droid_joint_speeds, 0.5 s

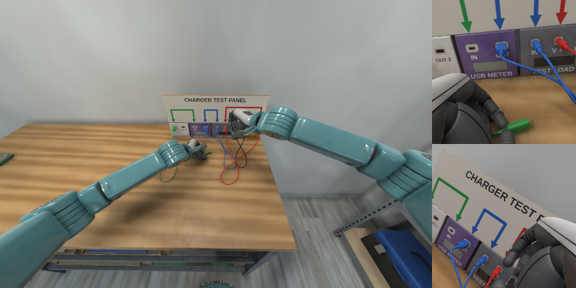R joints 80 36 -73 105 34 -53 67, 613 -57 129, 28 34 -90, 91 19 36, 11, tips 18 28 106, 17 65 108, 6 44 74. L joints 56 26 -61 95 21 -60 93, 607 48 -2, 18 -54 -82, -95 -32 0, 0, tips 18 -36 106, 19 -54 108, 7 -43 66. Torso joints 262. Base. Head 0 43. Camera 169 0 472, 73 0 -68, 0 -100 0

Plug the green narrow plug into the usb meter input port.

[0.00, 0.00, 0.00, 0.00, 0.00, 0.00, 0.00, 0.88, 0.000, 0.000, 0.000, 0.000, 0.000, 0.000, 0.000, 0.000, 0.000, 0.30, -0.09, 0.19, 0.05, 0.40, -0.61, 0.14, 1.00, -0.002, 0.010, 0.005, -0.001, -0.009, 0.005, 0.000, -0.002, -0.003, 0.002, 0.000, 0.000, 0.000, 0.00, 0.00]
